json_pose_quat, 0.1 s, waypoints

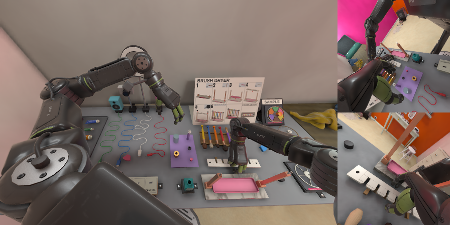R 451 -152 22, 0 0 -100, -88 -48 0, 56, tips 15 11 125, 24 82 125, 6 82 126, -9 40 66, -21 39 60. L 366 198 282, 1 0 -100, 4 100 0, 70, tips 15 -4 124, 24 -89 125, 7 -90 125, -10 -40 66, -22 -39 59. Base. Head 29 46. Camera 94 41 638, 60 34 -73, 49 -87 0
{"right": {"position": [0.451, -0.152, 0.022], "rotation": [0.001, 0.859, -0.512, 0.000], "gripper": 0.056, "thumb": [0.015, 0.011, 0.125], "index": [0.024, 0.082, 0.125], "middle": [0.006, 0.082, 0.126], "ring": [-0.009, 0.040, 0.066], "little": [-0.021, 0.039, 0.060]}, "left": {"position": [0.366, 0.198, 0.282], "rotation": [0.003, 0.021, 1.000, 0.000], "gripper": 0.070, "thumb": [0.015, -0.004, 0.124], "index": [0.024, -0.089, 0.125], "middle": [0.007, -0.090, 0.125], "ring": [-0.010, -0.040, 0.066], "little": [-0.022, -0.039, 0.059]}, "base": [0.000, 0.000, 0.000], "head": [0.513, 0.809]}

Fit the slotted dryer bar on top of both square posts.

{"right": {"gripper": 0.043, "thumb": [0.015, 0.018, 0.125], "index": [0.024, 0.077, 0.125], "middle": [0.006, 0.075, 0.126], "little": [-0.021, 0.039, 0.059]}, "left": {"position": [0.367, 0.198, 0.282], "rotation": [0.002, 0.026, 1.000, 0.002], "index": [0.024, -0.090, 0.125], "ring": [-0.010, -0.041, 0.066], "little": [-0.022, -0.040, 0.059]}, "base": [0.000, 0.001, 0.000]}
